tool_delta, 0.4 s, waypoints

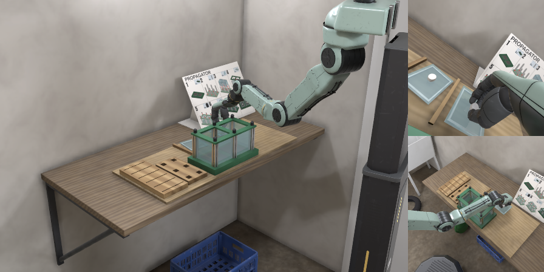R 82 971 2264, 0 100 1, -64 -1 77, 13, tips 20 38 149, 31 69 150, 8 71 150, -13 50 70. Base. Camera 1913, 0 41 91, 100 0 0

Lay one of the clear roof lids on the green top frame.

R506501407501501499487t501513496i499494498m500494498r500502498 B500500500
